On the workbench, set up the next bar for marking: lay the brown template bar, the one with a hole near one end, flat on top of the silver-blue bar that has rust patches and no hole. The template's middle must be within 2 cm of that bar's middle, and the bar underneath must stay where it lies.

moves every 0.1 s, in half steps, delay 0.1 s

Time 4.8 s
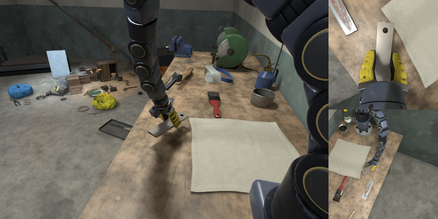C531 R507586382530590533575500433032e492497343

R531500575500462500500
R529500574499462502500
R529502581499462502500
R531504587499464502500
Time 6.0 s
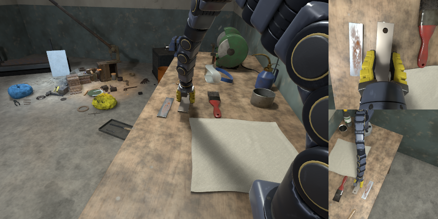C531 R524588421511590543597500477032e525504371

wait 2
R482498505
R463498509
R452502512500502500500
R446506512
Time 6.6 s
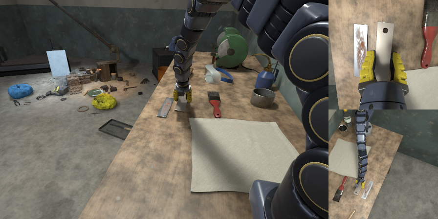C531 R520588423510590543597500477032e522505371

R447506515
R455508511
R466512508
R473516506
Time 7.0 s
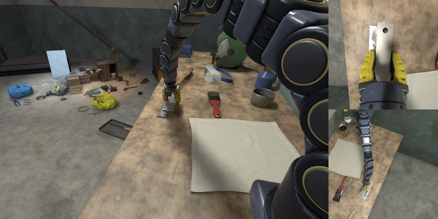C531 R509590425511590543597500476032e513510372

R484518503
R491516501
R496512501
R497510501500500500540
